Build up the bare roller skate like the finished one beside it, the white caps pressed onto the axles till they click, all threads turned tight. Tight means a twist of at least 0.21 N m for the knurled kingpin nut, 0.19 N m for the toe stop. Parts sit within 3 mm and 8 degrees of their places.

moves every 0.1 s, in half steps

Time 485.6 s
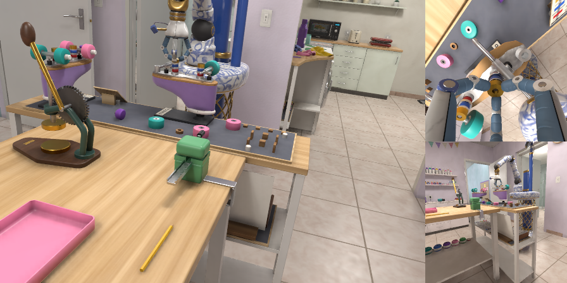C523 R471562572500600501500499600021t500481632i515509631m484510632e483461642

R500500500500500500500
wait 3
Rt500506497i494495496m508492494
Rt500503499i497498499m503496498
Rt500499500i501500500m500501500
Ri501501500m499501500
Rt500498500i502501500m498501500
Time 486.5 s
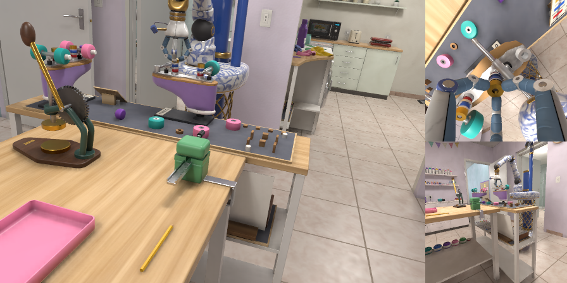C523 R471562572500600500500500600025t500479632i517510632m482511633e483461642

Rt500498500
hold
hold
R500500500500496500500
R500498500500462500500i501501500m499500500
R501498498498418499500
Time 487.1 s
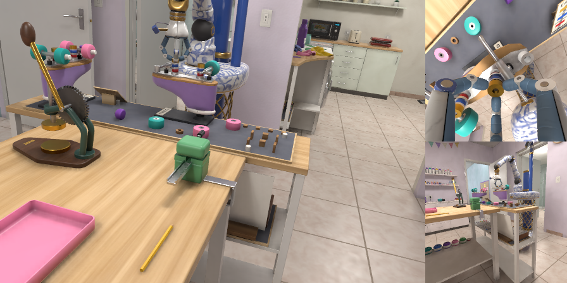C523 R471562572500600500479500598028t500477632i518511632m481511633e483461642

R501498498498396499500
R500500500500392500500i501500500
R500500500499392502500
R500500500498392499500
R502500501500392500500
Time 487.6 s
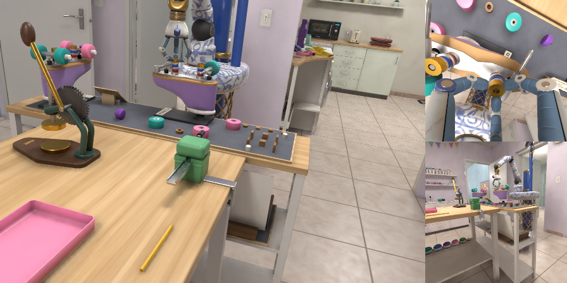C523 R471562572500600500405500531029t500477632i519511632m481511633e480461643

R500500500500392500500
R500500500500392500500
R500500500500392500500e480502503
R500500500500392500500
R498498499498392499500
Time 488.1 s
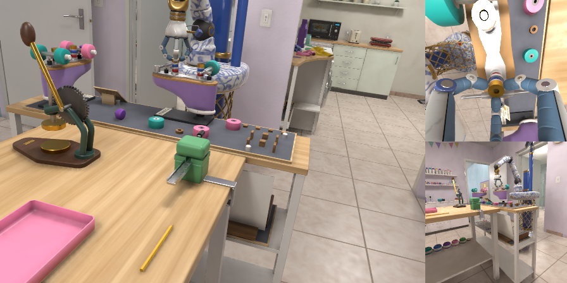C523 R471562572500600500425500434029t500477632i519511632m481511633e476462643

R500498500498392499500
R500500500500392500500
R500500500500392500500
R500500500500392500500e476506503
R499500502499392502500
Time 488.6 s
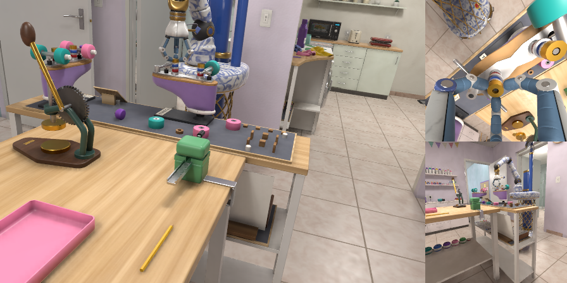C523 R471562572500600500520500402029t500477632i519511632m481511633e471463644

R499500502500392500500
R502500501500392500500
R500500500500392500500
R500500500500392500500e468510501
R500500500498392499500
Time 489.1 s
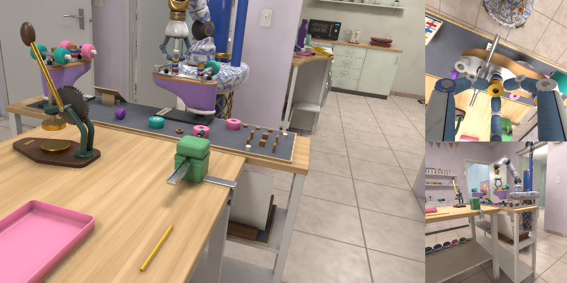C523 R471562572500600500595500468029t500477632i519511632m481511633e464465645

R500500500498394499500
R500500500500394500500
R500500500499392502500e459520501
R499500502500392500500
R499500502500392500500
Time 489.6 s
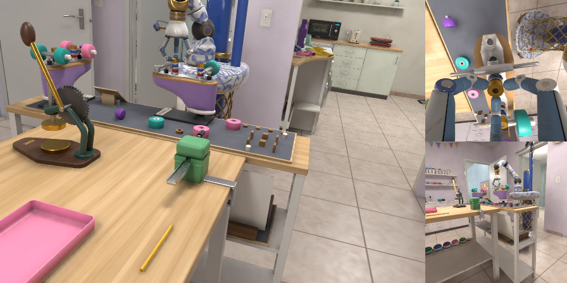C523 R471562572500600500575500566029t500477632i519511632m481511633e454469645

R500500500498396499500
R500500500498430499500
R500500500500474500500
hold
R500500500500500500500
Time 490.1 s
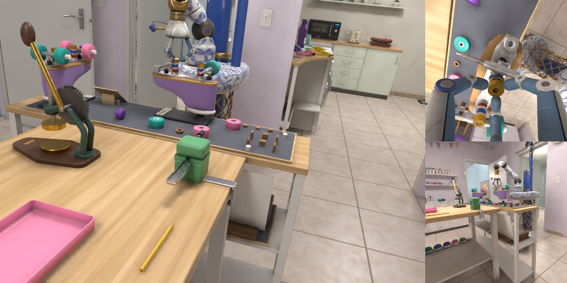C523 R471562572500600500542500591029t500477632i519511632m481511633e448473645

hold
Rt500502500i499499500m502499500
R500500500500506500500t500505500i496498500m505497500
R500500500500514500500
R502500501500544500500t500499500i496498501m505497500
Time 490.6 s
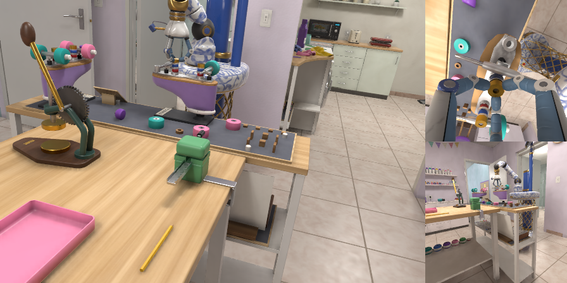C523 R471562572500600500551500586023t500480633i517510633m483510633e449473645

R502500501500582500500t500501499i498499499m503498498
R500500500502602501500t500505497i494497496m506496495
R498500499502608501500t500509495i490495492m509494492
R498500499500608500500m509493493
R498498499500608500500i491494494
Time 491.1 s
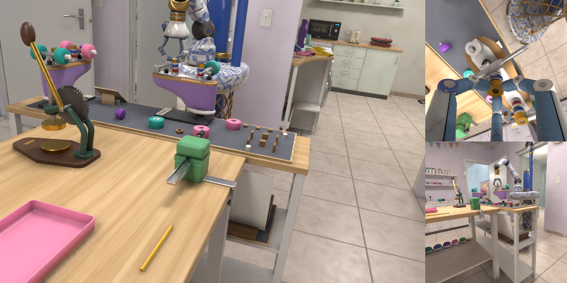C523 R471562572500600500600500506021t500481632i516510632m485511632e460466645

R498498499500608500500m508492493e528488499
R499498502500606500500
R499498502501606498500m508491494
R499498502501608498500
R499498502502608501500
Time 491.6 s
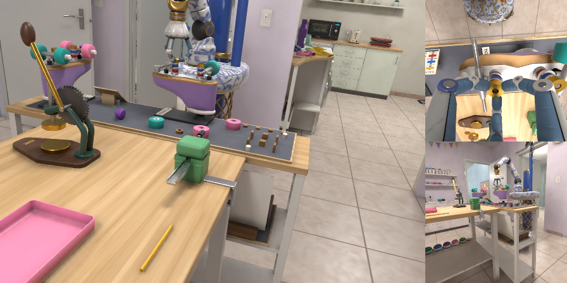C523 R471562571500600500556500417021t500481632i516510632m485511632e468463644

R499498502502606501500
R499498502501606498500
R499498502501608498500
R501498503500606500500
R501498503500606500500e513498500
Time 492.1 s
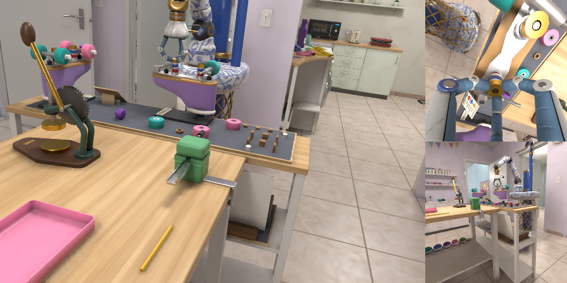C523 R471562571500600500457500410021t500481632i516510632m485510632e474462644

R501498503501608498500m508490493
R501498503501608498500
R504498502500606500500
R504498502502606501500
R504498502501606498500
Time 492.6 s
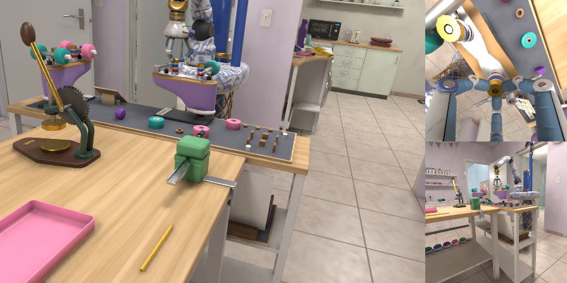C523 R471562572500600500400500491021t500480632i515510632m485510632e478461643

R504498502501606498500
R504498500500608500500
R504498500500606500500
R503498499500606500500
R504498497500606500500
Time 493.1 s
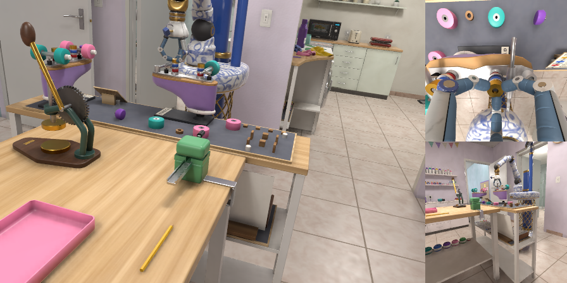C523 R471562572500600500441500581021t500480632i515510632m485510633e482461642

R504498497500608500500i492493493m507490493e505500498
R504498497501604498500
R504498497500570500500
R502498496500526500500
R502498496500504500500
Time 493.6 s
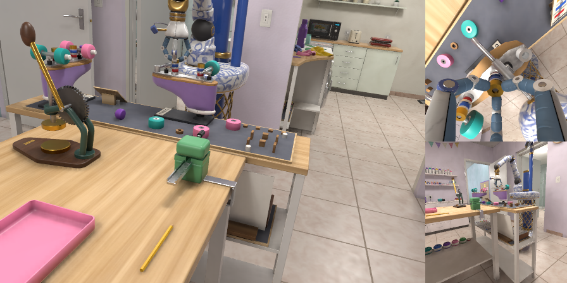C523 R471563572500600500500500600021t500480632i516510632m485510632e484461642

hold
R500500500500500500500
hold
hold
hold
R500500500500500500500
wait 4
Rt500504498i496497497m504495497
Rt500501500i499500500m501499500
Rt500499500i501500500m499500500
Rt500498500i502501500m498501500
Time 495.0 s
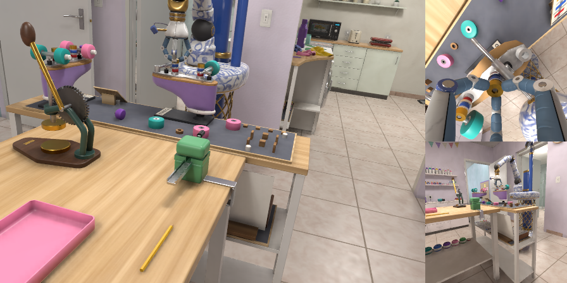C523 R471563572500600500501500600024t500479632i516510632m484510633e483461642

Rt500498500m498501500
hold
Rt500499500i501500500
hold
R501498498500476500500i502501500m498501500
R502498496499432502500
R502498496499402502500
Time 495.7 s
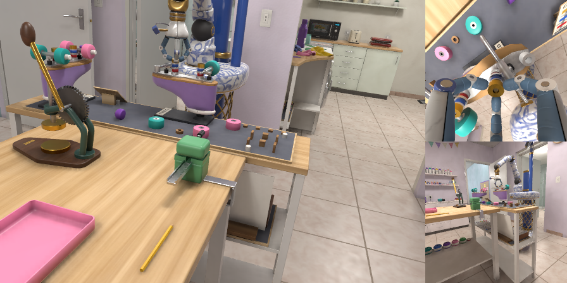C523 R471562572500600500476500597029t500477632i519511632m481511633e483461642

R501498498500394500500t500501500i501500501
R500500500500392500500
R499500502500392500500
R500500500500392500500
R500500500500392500500
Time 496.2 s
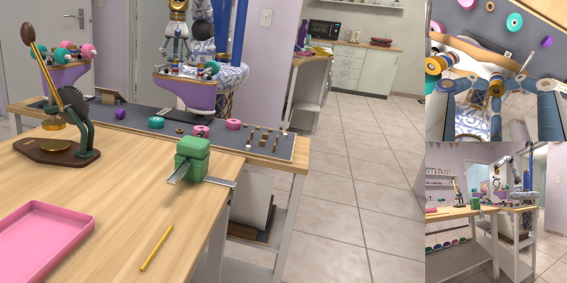C523 R471562571500600500404500529029t500478632i520511633m480512633e480461642

R500500500500392500500
R500500500498392499500e482502504
R500500500498392499500
R499498502499392502500
R502498501500392500500
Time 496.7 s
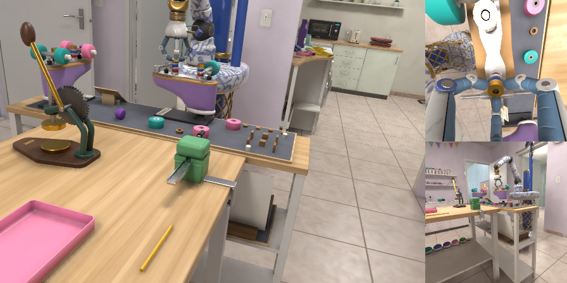C523 R471562572500600500427500432029t500478632i520511633m480512633e476462643

R500500500500394500500
R498500499500394500500e477504501
R500500500500392500500
R500500500500392500500
R500500500500392500500
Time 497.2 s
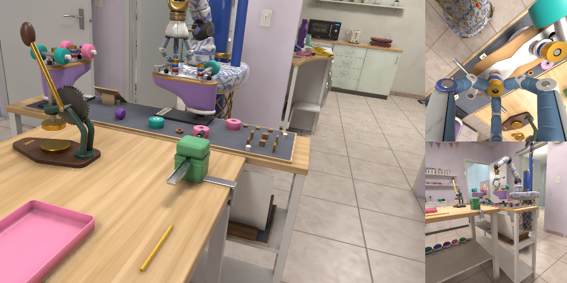C523 R471562571500600500521500402029t500478632i520511633m480512633e471463644

R500500500498392499500
R500500500498392499500
R499500502500392500500e470510502
R500500500499392502500
R500500500499392502500
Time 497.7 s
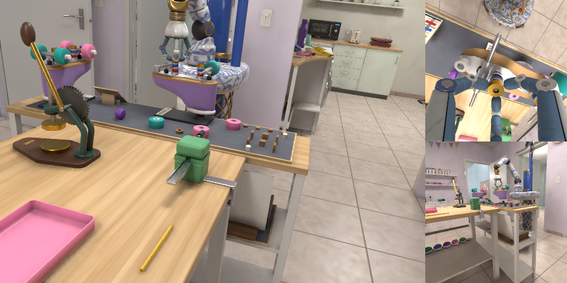C523 R471562571500600500595500470029t500478632i520511633m480512633e464465644

R501500503500392500500
R500500500500392500500e458518503
R498500499500394500500
R500500500500394500500
R502500501498392499500
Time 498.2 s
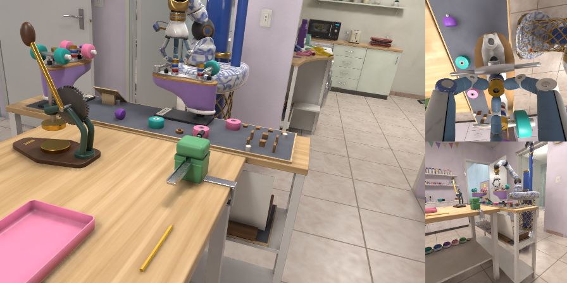C523 R471562571500600500574500567029t500478632i520511633m480512633e454470645

R499500502498412499500
R499500502500456500500
hold
hold
hold
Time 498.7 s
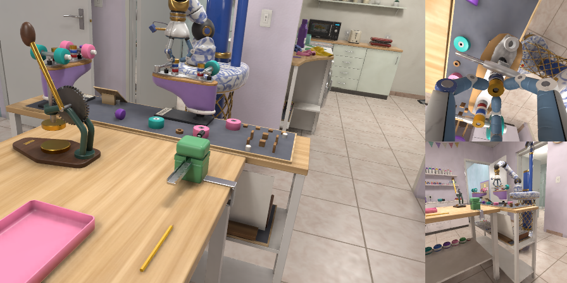C523 R471562572500600500542500591029t500478632i520511633m480512633e449472645

R500500500500506500500t500505500i495498500m504497500
R500500500500518500500
R500500500500554500500t500499500i495498500m504497500
R500500500500590500500t500498500i500500499m505497500
R500498500500604500500t500502499i496498498m503498498
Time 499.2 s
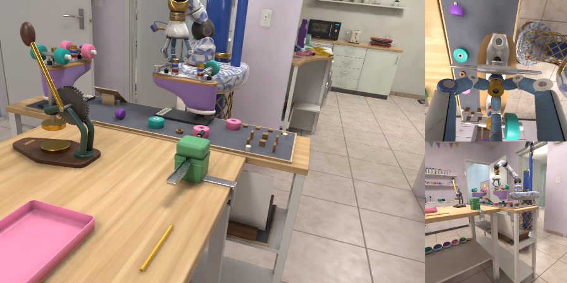C523 R471562572500600500574500567024t500478633i518509633m483510633e454469645

R501498498500606500500t500506497i492496495m507496495
R498500499502608501500t500509495i488494492m510493492e533486497
R498500499503608499500t500508495
R498498499500606500500
R497498501500606500500
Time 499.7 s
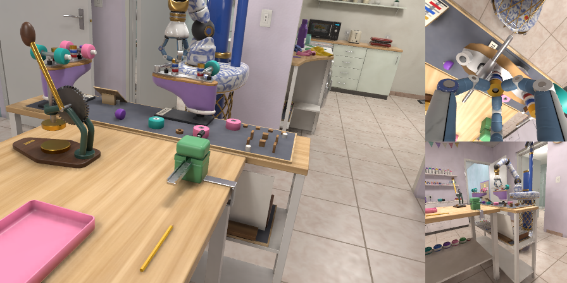C523 R471563571500600500596500471021t500480632i516509632m485510632e464465644

R497498501500608500500
R499498502500608500500
R499498502501606498500
R499498502503606499500
R499498502502608501500
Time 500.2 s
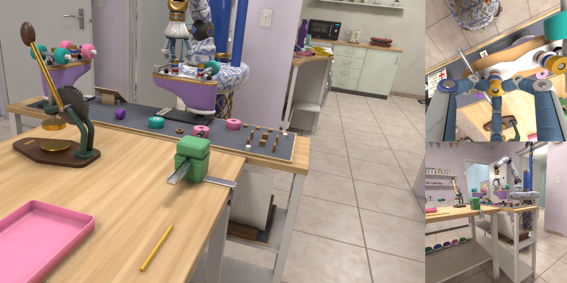C523 R471563571500600500524500403021t500480632i516509632m485510632e472463644

R501498503500608500500e513496500
R501498503501606498500
R501498503501606498500
R502498501500606500500
R504498502500606500500
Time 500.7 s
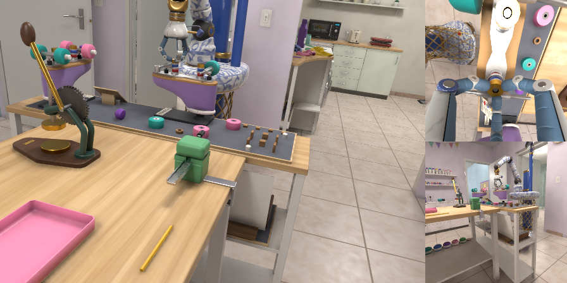C523 R471563571500600500429500430021t500480632i516509632m485510632e476462643

R504498502501608498500
R504498502501608498500
R504498500500606500500
R504498500500606500500
R503498499500606500500
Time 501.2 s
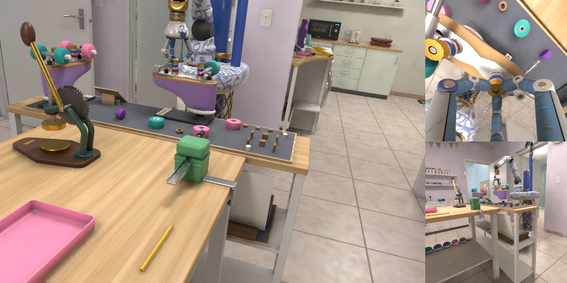C523 R471563572500600500403500525021t500481632i516510632m485510633e480461643

R503498499500606500500
R504498497500608500500
R504498497501608498500
R504498497500606500500e504500497
R504498497500598500500
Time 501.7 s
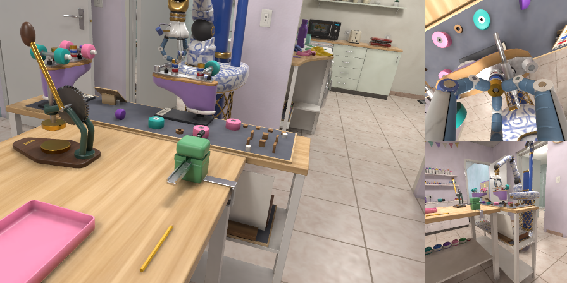C523 R471563572500600500472500596021t500481632i516510632m485511633e483461642

R502498496500562500500
hold
hold
hold
R500500500500500500500
hold
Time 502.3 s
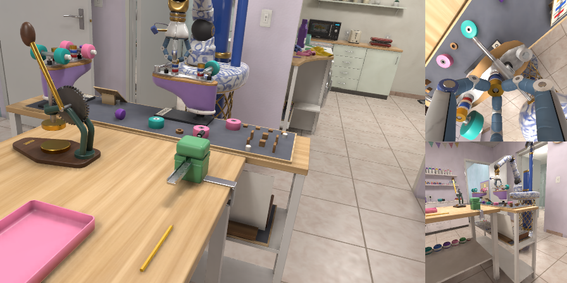C523 R471563572500600500500500600021t500481632i516510632m485510632e484461642

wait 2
Rt500504498i493496496m506495496
Rt500501500i499499500m501499500
Rt500499500i501500500m499500500
Rt500499500i502501500m499501500
Rt500498500m498501500
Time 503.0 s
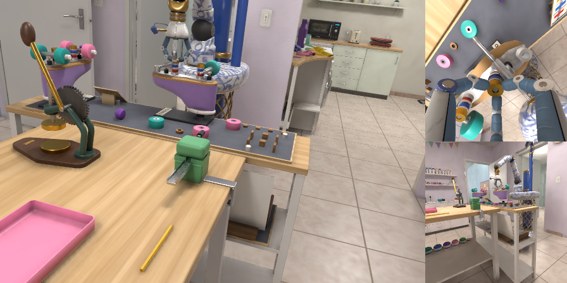C523 R471563572500600500500500600025t500479633i517510632m484511633e484461642

Ri502501500
Rt500498500m498501500
Rm498501500
R500500500500482500500t500499500
R501498498500438500500m498500500
R501498498498404499500t500501500i501500500
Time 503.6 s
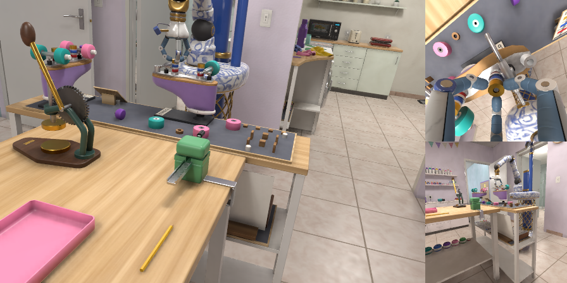C523 R471563572500600500469500595029t500477632i519511633m481512633e483461642

R500500500498394499500
R500500500499392502500
R500500500499392502500
R500500500500392500500
R498498499500392500500
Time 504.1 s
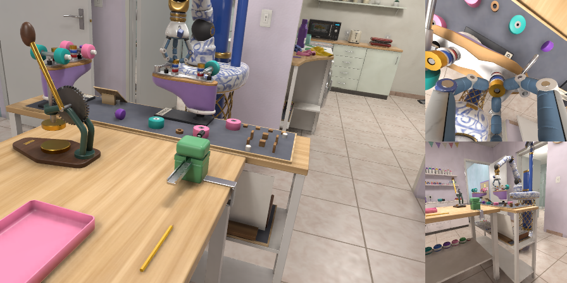C523 R471563571500600500402500521029t500478632i520511633m480512633e480461642

R498498499500392500500
R500500500500392500500
R502500501500392500500e478504502
R500500500500392500500
R499500502500394500500
